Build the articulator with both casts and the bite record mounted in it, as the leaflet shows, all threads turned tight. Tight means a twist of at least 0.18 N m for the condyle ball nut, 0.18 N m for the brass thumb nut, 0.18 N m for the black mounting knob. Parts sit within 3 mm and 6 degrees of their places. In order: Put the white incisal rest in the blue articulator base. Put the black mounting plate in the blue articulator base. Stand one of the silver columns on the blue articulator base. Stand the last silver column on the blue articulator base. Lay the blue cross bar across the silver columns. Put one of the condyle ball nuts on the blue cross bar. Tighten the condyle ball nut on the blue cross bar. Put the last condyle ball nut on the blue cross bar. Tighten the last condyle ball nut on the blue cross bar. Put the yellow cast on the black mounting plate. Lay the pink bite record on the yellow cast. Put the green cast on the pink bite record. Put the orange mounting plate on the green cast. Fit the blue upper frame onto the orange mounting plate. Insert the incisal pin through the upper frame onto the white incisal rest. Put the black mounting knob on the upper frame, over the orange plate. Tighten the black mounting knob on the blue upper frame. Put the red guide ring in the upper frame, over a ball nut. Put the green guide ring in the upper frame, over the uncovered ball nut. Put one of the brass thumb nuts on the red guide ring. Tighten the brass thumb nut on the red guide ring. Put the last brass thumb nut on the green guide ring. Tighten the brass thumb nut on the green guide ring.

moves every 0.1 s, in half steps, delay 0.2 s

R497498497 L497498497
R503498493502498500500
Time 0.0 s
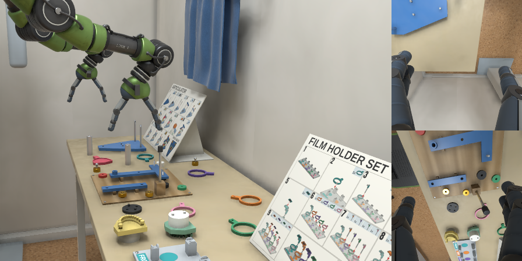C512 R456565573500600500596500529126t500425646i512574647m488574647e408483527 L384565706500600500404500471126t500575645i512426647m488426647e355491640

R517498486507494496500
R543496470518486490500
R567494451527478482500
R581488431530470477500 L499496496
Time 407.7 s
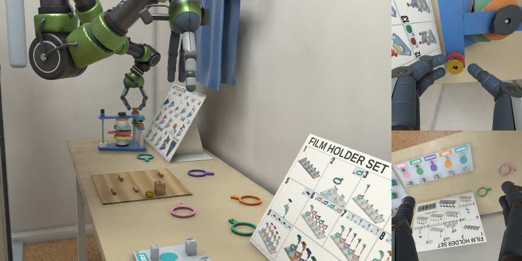C512 R497516454499600500477499597126t500425646i512574647m488574647e425509491 L434574716503600502404503472033t500526645i512476646m488476647e411488648

L501496494498370498500
L503496493498370498500
L503498495500370498500
L503498497500372498500
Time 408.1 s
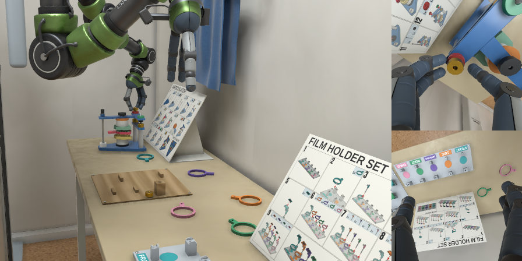C512 R497516454499600500477499597126t500425646i512574647m488574647e425509491 L434574715501600503453503412033t500526645i512476646m488476647e411480657

L505498497500372498500
L504498499499370496500
L504498499501370496500
L502498502502370498500
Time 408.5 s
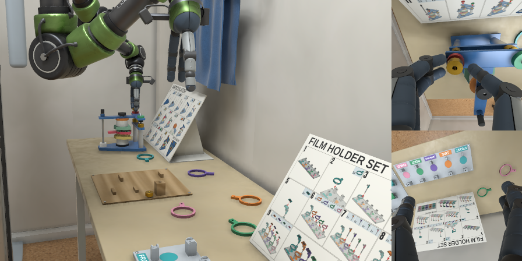C512 R497516454499600500477500597126t500425646i512574647m488574647e425509491 L435574715497600503530503405033t500526645i512476646m488476647e404485654

L502498502502370498500
L503498503502370498500
L500498502503370497500
L500498502504370499500
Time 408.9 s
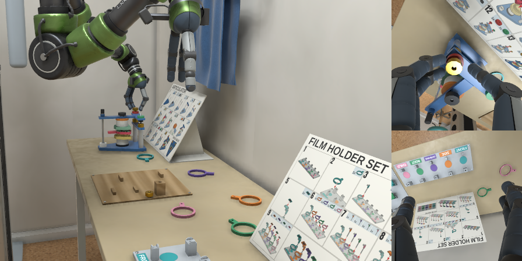C512 R497516454499600500477500597126t500425646i512574647m488574647e425509491 L436574715496600500590504456033t500526645i512476646m488476647e398494643

L498498502504370499500
L497498503504380499500
L496498501504396499500
L498500500504424499500
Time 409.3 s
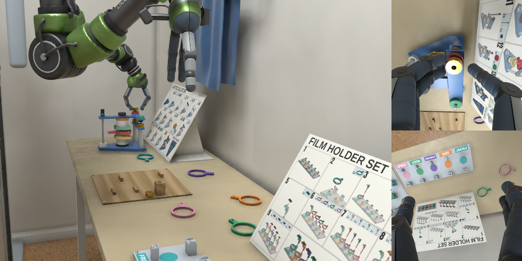C512 R497516454499600500477500597126t500425646i512574647m488574647e425509491 L436574716497600497594504534033t500526645i512476646m488476647e395501631

L498500500504458499500
hold
L498498498502496500500
hold
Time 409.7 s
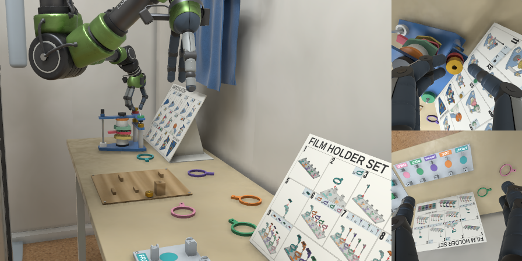C512 R497516454499600500477499597126t500425646i512574647m488574647e425509491 L435574716499600497565503576033t500526645i512476646m488476647e394503625

hold
Lt500496501i500504501m500506500
hold
Lt500495500i500504500m500506500
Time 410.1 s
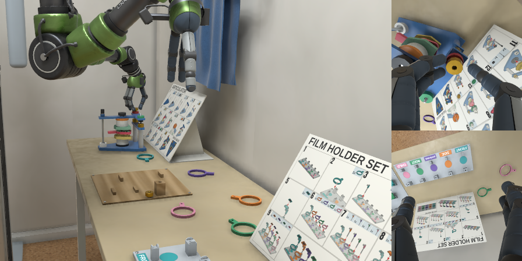C512 R497516454499600500477499597126t500425646i512574647m488574647e425509491 L435574716499600498563502577032t500525645i512476646m488476647e394504624

Lt500498500i500501500m500501500
Lt500493497i500505498m500505498
Lt500486494i500511496m500511496
Lt500480491i500517494m500516494
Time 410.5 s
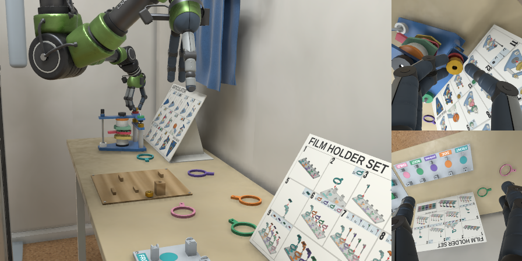C512 R497516454499600500477499597126t500425646i512574647m488574647e425509491 L435574716499600498564502577024t500521646i512479647m488481647e394504624

Lt500481492i500517494m500517494
L500498500500518500500t500482492i500517494
L502500500500560500500
L503502497500598500500t500484493i500516494
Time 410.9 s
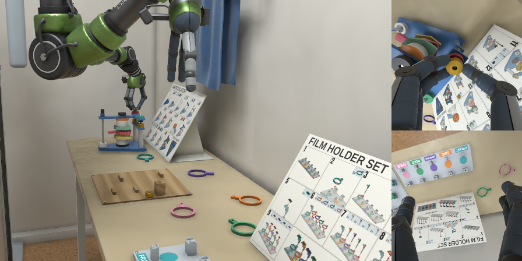C512 R497516454499600500477499597126t500425646i512574647m488574647e425509491 L435574716499600498564502577016t500516643i512482646m488483646e394504624

L503502497500620500500m500515494
L503502495500628498500i500515494
L503502495500632498500t500485494i500515495
L501502494498632498500
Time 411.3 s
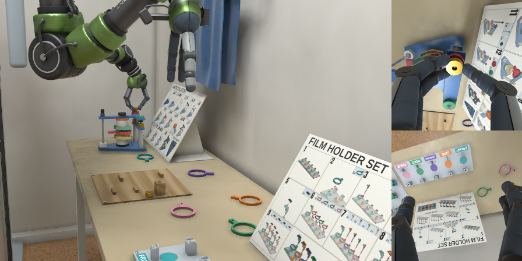C512 R497516454499600501477499597126t500425646i512574647m488574647e425509491 L435574716496600499596504529016t500516643i512482646m488483646e395502629

L501502494498632498500
L499502494498632498500
L499500494498632498500
L499500494498632500500
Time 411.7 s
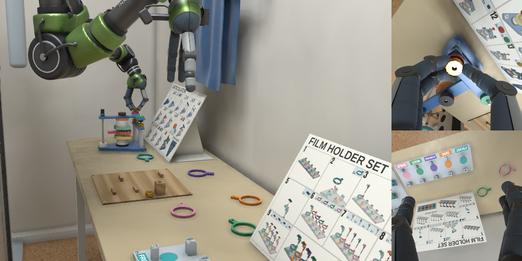C512 R497516454499600500477499597126t500425646i512574647m488574647e425509491 L435575715497600502587504451016t500515643i512482646m488483646e397495642

L497500495496632501500
L497500495496632501500
L495500495496632501500
L495500495498632502500
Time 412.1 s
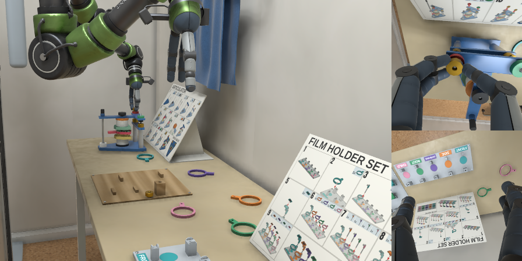C512 R497516454499600500477499597126t500425646i512574647m488574647e425509491 L435575715499600504524504403016t500516643i512483646m488483646e403485654

L495500497500632502500
L495500497500632502500t500485494i500513495m500513495
L496502499500632502500
L496502499500632502500
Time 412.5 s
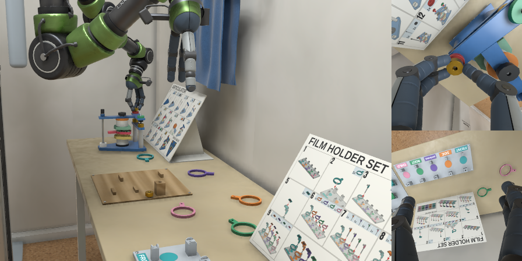C512 R497516454499600500477500597126t500425646i512574647m488574647e425509491 L434575715503600503446504416016t500516644i512483646m488484646e410479658

L496500501501634504500
L496500501501634504500
L498502502503632503500
L498502502502632502500
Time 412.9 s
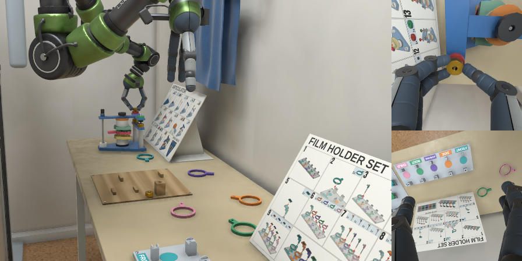C512 R497516454499600500478500597126t500425646i512574647m488574647e425509491 L434575716504600500402504482016t500516644i512483646m488484646e411487649

L498502502502632502500
L500502502502632502500
L500502502502632500500
L502502502502632500500
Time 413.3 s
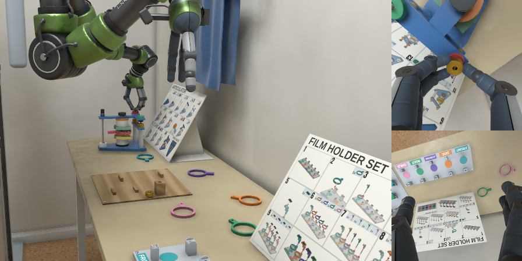C512 R497516454499600500478499597126t500425646i512574647m488574647e425509491 L434575716503600498414504550016t500516644i512483646m488484646e406496636

L502502500504630499500
L502502498504614499500
L500500498504574499500
hold
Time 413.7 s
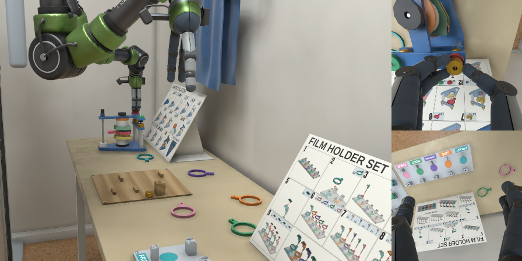C512 R497516454499600500477499597126t500425646i512574647m488574647e425509491 L435575716500600496486504599016t500516644i512483646m488484646e399502626

hold
hold
hold
Lt500490496i500509497m500509497
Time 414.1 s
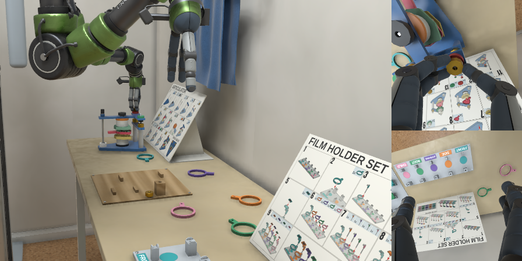C512 R497516454499600500477499597126t500425646i512574647m488574647e425509491 L435575716499600497509503600016t500516644i512483646m488484646e397503624

Lt500498499i500502499m500502499
Lt500501500i500499500m500499500
Lt500502500i500498500m500498500
Lt500503500i500497500m500497500
Lt500503500i500496500m500497500
Lt500503500m500497500
Lm500497500
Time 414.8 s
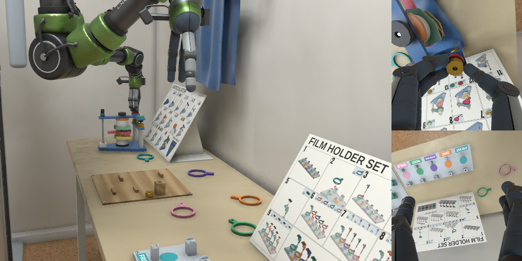C512 R497516454499600500477499597126t500425646i512574647m488574647e425509491 L435575716499600497509503600022t500519644i512480646m488480646e397503623

L500496498500492498500t500503501m500497500
L500494500500470498500t500503501i500499500
L498492500500440500500t500503501
L496494501500408500500t500502501
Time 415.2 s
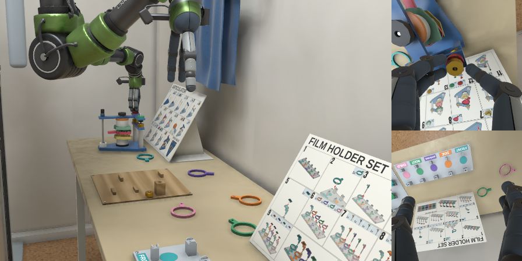C512 R497516454499600500477499597126t500425646i512574647m488574647e425509491 L435575716500600497506503600029t500523644i512477646m488477646e397503623

L494496499500386502500i500499501m500499501
L494496499502374502500
L493496497500372502500
L495498495500370502500
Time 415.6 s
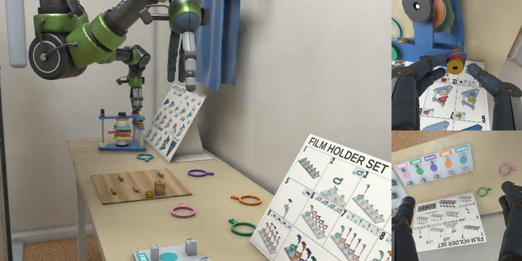C512 R497516454499600500477499597126t500425646i512574647m488574647e425509491 L434574716502600497451504587032t500525645i512476647m488476647e400502627

L497498495500370502500
L497498495500370502500
L496496493498372500500
L496496493498372500500
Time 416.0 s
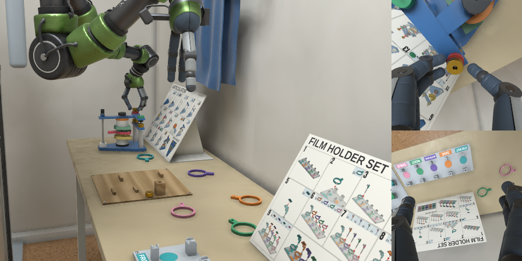C512 R497516454499600500477499597126t500425646i512574647m488574647e425509491 L434574716503600500403503525033t500525645i512475647m488475647e407495637

L498496492498372500500
L500496492498370500500
L500496492498370498500
L503496493498370498500
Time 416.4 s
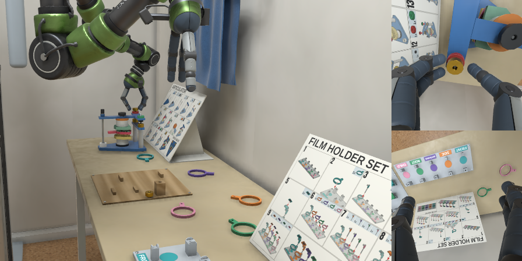C512 R497516454499600500477499597126t500425646i512574647m488574647e425509491 L434574715502600503414503449033t500525645i512475647m488475647e412486650

L503496495500370498500
L503496495500370498500
L503498495499370496500
L503498497499372496500
